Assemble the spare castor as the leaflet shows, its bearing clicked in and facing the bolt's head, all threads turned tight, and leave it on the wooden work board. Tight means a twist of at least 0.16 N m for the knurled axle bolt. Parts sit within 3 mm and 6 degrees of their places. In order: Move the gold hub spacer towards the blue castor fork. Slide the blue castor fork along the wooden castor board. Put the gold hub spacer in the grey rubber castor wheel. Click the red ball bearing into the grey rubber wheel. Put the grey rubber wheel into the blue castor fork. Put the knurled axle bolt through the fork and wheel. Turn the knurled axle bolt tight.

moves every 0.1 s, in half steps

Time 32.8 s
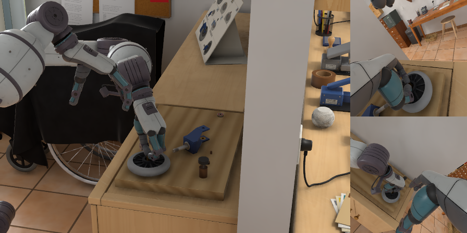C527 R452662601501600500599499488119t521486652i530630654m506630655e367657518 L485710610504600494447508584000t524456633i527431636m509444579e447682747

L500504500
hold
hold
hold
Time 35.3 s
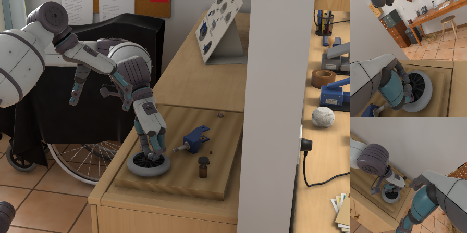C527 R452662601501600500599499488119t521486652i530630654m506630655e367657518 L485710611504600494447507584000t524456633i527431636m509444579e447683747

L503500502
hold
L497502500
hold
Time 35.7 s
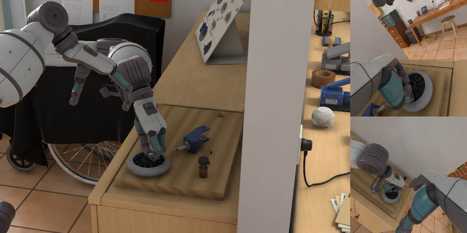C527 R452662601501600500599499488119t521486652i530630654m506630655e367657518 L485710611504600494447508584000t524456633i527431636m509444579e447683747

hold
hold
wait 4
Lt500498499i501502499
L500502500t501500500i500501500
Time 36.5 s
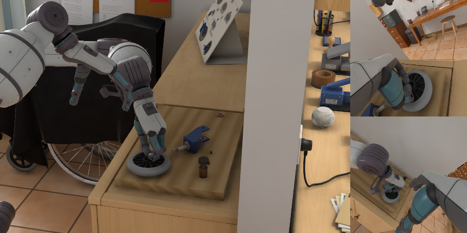C527 R452662601501600500599499488119t521486652i530630654m506630655e367657518 L485710611504600494447507584000t524456633i527431636m509444579e447683747

Lt500501500i500499500
hold
Lt500502500i500498500m500500501
Lt500505500i499493500m500501506
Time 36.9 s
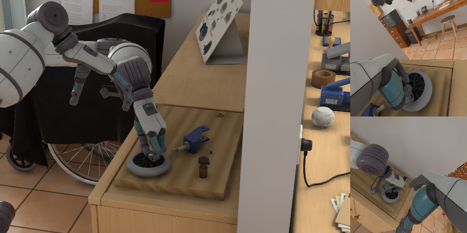C527 R452662601501600500599499488119t521486652i530630654m506630655e367657518 L485711611504600494447507584000t525457633i527430636m509444579e447683747

Lt500508500i499491500m500502509
Lt500508500i499491499m500502509
Lt499504500m500500507
Lm500500505
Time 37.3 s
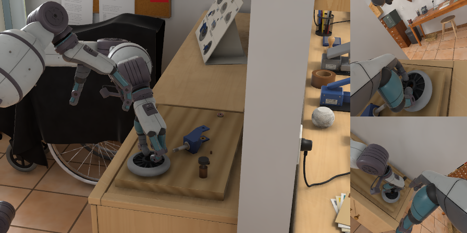C527 R452662601501600500599499488119t521486652i530630654m506630655e367657518 L485711611504600494447507584011t524465633i526420635m509446589e447683747

L502490501t500501500i500497500
L505472506t500502500i499497500m500500502e501478506
L519462528500498500500
L538468555500496500500
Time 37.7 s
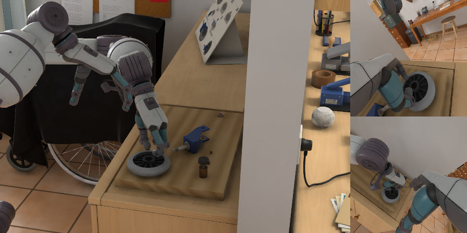C527 R452662601501600500599499488119t521486652i530630654m506630655e367657518 L487706613504600494446508584014t524466633i526417635m509446593e447680749

L555482579500496500500
L566494592502494501500e487498563
L569502597500492503500e485500562
L569502597500494500500e485502559
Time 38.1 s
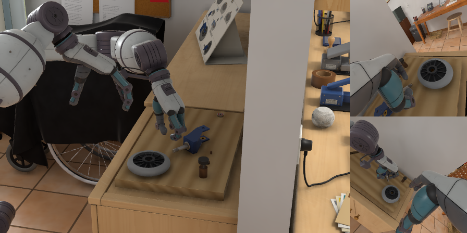C527 R452662601501600500599499488119t521486652i530630654m506630655e367657518 L500704632504600494442507581015t524467633i526417635m509446593e445679761

L569504597502494501500e484504553
L569502597502494501500e486504545
L569502597500494500500e484500546
L569504597501492498500
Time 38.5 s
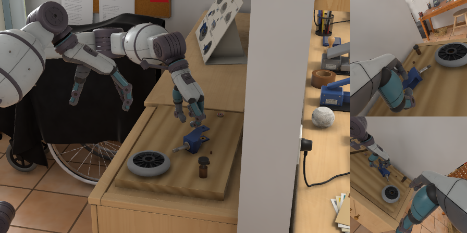C527 R452662601501600500599499488119t521486652i530630654m506630655e367657518 L515704653503600494439507579015t524467633i526417635m509446593e441680772

L571502598503492500500
L569502597502494501500
L569504597502494501500
L568504596501492498500e489496524
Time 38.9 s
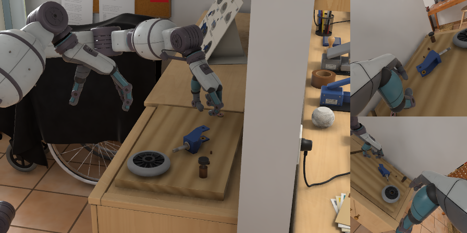C527 R452662601501600500599499488119t521486652i530630654m506630655e367657518 L531705674503600495435505576015t524467633i526417635m509446593e439681778

L566502592501492498500e494490518
L559502584501494498500
L545510563503496500500
L529514540
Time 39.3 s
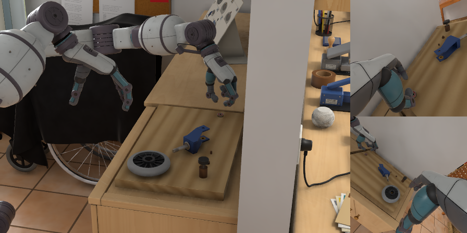C527 R452662601501600500599499488119t521486652i530630654m506630655e367657518 L543706692503600496432505573015t524467633i526417635m509446593e438681781

L514514521501498498500
L505506509
hold
hold
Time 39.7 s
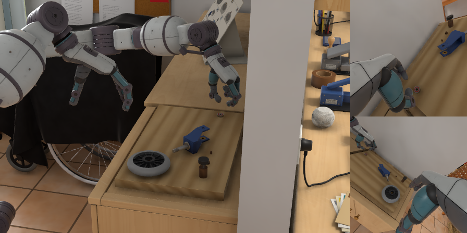C527 R452662601501600500599499488119t521486652i530630654m506630655e367657518 L545708695504600496431505573015t524467633i526417635m509446593e437681781

hold
L496518499
L490534500
L490540500499498502500
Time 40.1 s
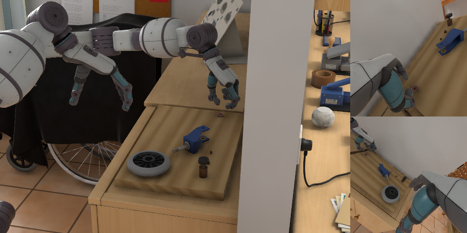C527 R452662601501600500599499488119t521486652i530630654m506630655e367657518 L544711695504600497431505573015t524467633i526417635m509446593e437683782

L493534499
L497528498e496506505
L498522499t500498500i500501500
L500512500t500495500i500505500
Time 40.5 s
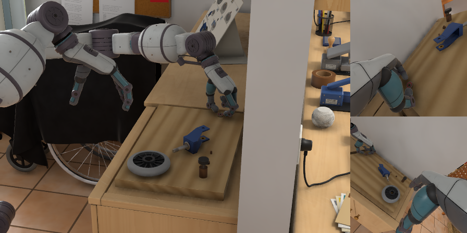C527 R452662601501600500599499488119t521486652i530630654m506630655e367657518 L543717694503600496431505572015t524466633i526417635m509446593e436686784

hold
Li501505500
L500500500i501505500
Lt500499500i501505500
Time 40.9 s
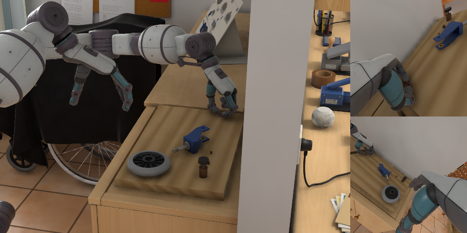C527 R452662601501600500599499488119t521486652i530630654m506630655e367657518 L543718695503600496431505572007t524462633i527423635m509446593e436686784

Lt500499500i500505500
Lt500497500i499500500
Lt500500499i500501499
Lt500498499i500502499m500500497
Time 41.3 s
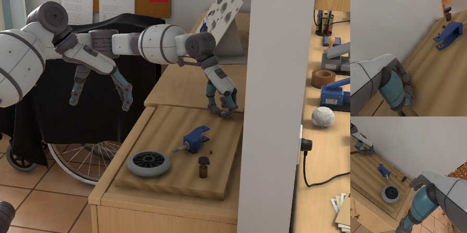C527 R452662601501600500599499488119t521486652i530630654m506630655e367657518 L543718695503600496431505572005t524461633i527425635m509446593e436686784

Lt500499499m500501496
L500498500t500498499i500503499
L500482500m500500496
L498462496500502500500m500500496
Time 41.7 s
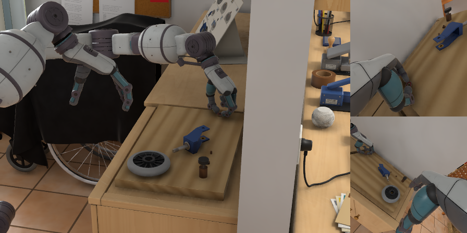C527 R452662601501600500599499488119t521486652i530630654m506630655e367657518 L543717695503600496431505572005t524461633i527426635m509447588e436685784

L488444480500504500500i501503499m500500496
L473438459500508500500m500499497
L455454434500510500500
L443478417502510501500e507488485
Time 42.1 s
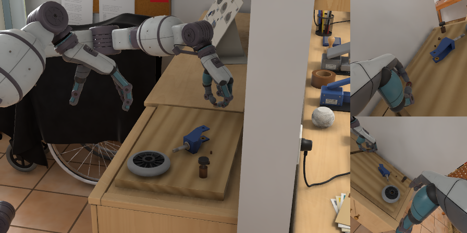C527 R452662601501600500599499488119t521486652i530630654m506630655e367657518 L538705686503600496435505575005t524461633i527426635m509446584e437682781

L437494408502510501500e509492482
L436496407500512500500e510498477
L436500407500512500500e511502473
L437500408499510502500e512502469
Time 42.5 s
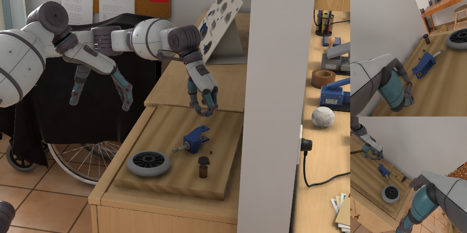C527 R452662601501600500599499488119t521486652i530630654m506630655e367657518 L524704666503600496441505580005t524461633i527426635m509445584e439680777

L436502407499510502500e513500467
L436500407500510500500
L436500407500512500500
L436500407499512502500
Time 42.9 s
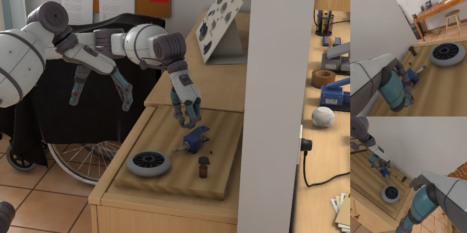C527 R452662601501600500599499488119t521486652i530630654m506630655e367657518 L510704646503600496447505585005t524461633i527426635m509445584e443681768

L436500407499510502500e514496453
L436500407499510502500
L436500407500512500500
L437502411500510500500
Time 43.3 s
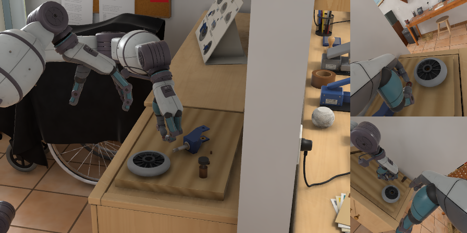C527 R452662601501600500599499488119t521486652i530630654m506630655e367657518 L495705626502600496454505589005t524461633i527426635m509445584e446680756

L444506419498508499500e509498449
L453512433498508499500
L470518457499506502500
L486524479499504502500
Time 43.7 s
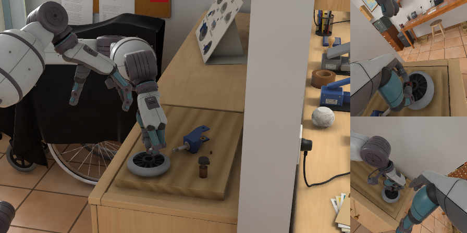C527 R452662601501600500599499488119t521486652i530630654m506630655e367657518 L485707611502600496459505591005t524461633i527426635m509445584e447681746

L495518494
hold
hold
hold
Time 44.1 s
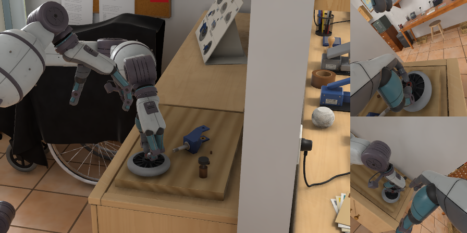C527 R452662601501600500599499488119t521486652i530630654m506630655e367657518 L485709611502600495460505592005t524461633i527426635m509445584e447682746

L501502498
L504506498
L504506498
hold
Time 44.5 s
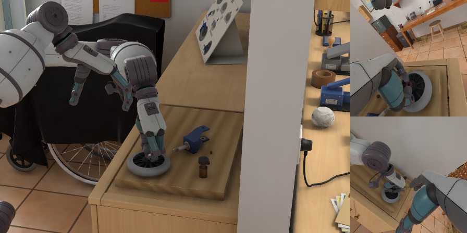C527 R452662601501600500599499488119t521486652i530630654m506630655e367657518 L485710610502600495460505592005t524461633i527426635m509445584e447683745

L500500500
L499500502
L497500500
L498500499t501497500m500500499
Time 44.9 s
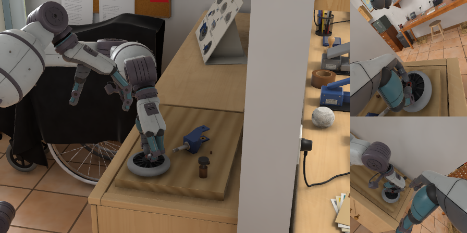C527 R452662601501600500599499488119t521486652i530630654m506630655e367657518 L485710610502600495460505592005t524461633i527426635m509445584e447683746

L500502497
L501502498
L503500500
L502500501
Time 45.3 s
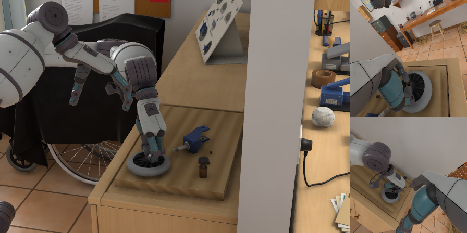C527 R452662601501600500599499488119t521486652i530630654m506630655e367657518 L485710610502600495460505592005t524461634i527427635m509445583e447683745

hold
L499502502
L497502500
hold
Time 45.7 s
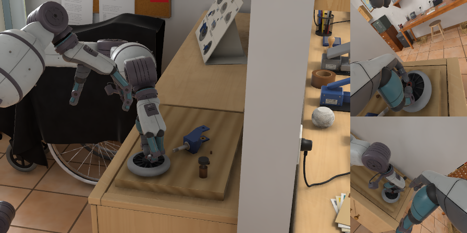C527 R452662601501600500599499488119t521486652i530630654m506630655e367657518 L485711610502600495460505591005t524461634i527426635m509445583e447683746

hold
L501502498
hold
hold
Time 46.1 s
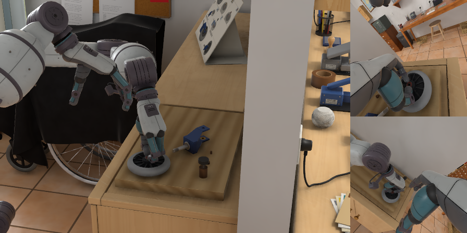C527 R452662601501600500599499488119t521486652i530630654m506630655e367657518 L485711610502600495460505592005t524461634i527427635m509445583e447683745

hold
Lt500498499i500501499
L500502500t500501500i500501500
Li500499500
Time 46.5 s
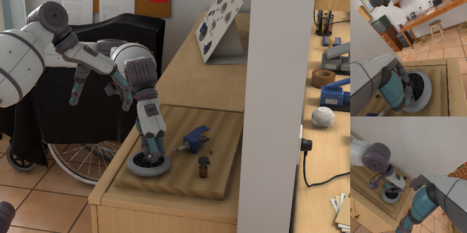C527 R452662601501600500599499488119t521486652i530630654m506630655e367657518 L485711610502600495460505592005t524462634i527427635m509445583e447684745

Lt500501500
Lt500502500i500498500
Li500498500
Lt500505500i499496500
Lt500505500
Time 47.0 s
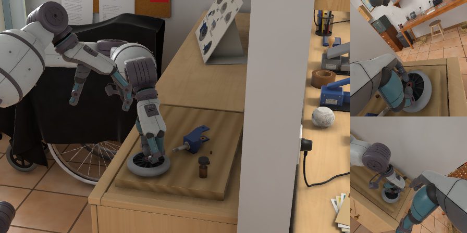C527 R452662601501600500599499488119t521486652i530630654m506630655e367657518 L485711610502600495460505592010t524465634i527423635m509445583e447684745

Lt501505500i500498500
Lt500503501
L500498500t500500501
L499492502t500499500
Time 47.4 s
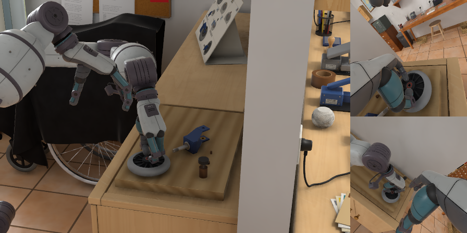C527 R452662601501600500599499488119t521486652i530630654m506630655e367657518 L485711610502600495460505592014t524468634i527422635m509445583e447684745

L500492503t500498500m500500501
Lt500497499i499499500m500500505
Lm500500507
L500500500t500497499m500500507
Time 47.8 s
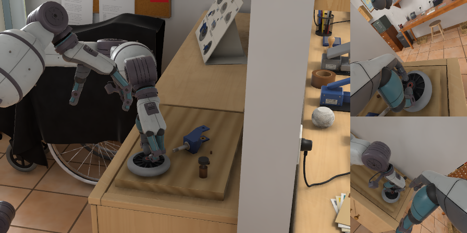C527 R452662601501600500599499488119t521486652i530630654m506630655e367657518 L485710610502600495460505592011t524465633i526421635m509446588e447683746

Li500499500m500500505
L500500500501500498500t500497500i501504500m500500504
Lt500496500i501505500
L498502499
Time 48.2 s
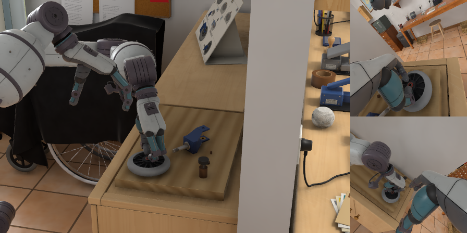C527 R452662601501600500599499488119t521486652i530630654m506630655e367657518 L485710610503600496460505592006t525461633i527425635m509446593e447683746

L498504499t499497500i500505500
Lt499497500i500505500
Lt500497500i500505500
Lt500496500i500505500
